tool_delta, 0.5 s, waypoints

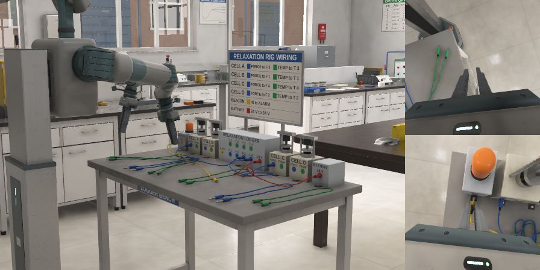R -145 491 2703, 20 97 16, 62 0 -79, 12. L -404 424 2671, -23 97 -11, -46 0 89, 23. Base. Camera 542, 0 17 99, 100 1 0

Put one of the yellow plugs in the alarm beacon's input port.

R502501501500500500489 L500500500500500500500 B500500500
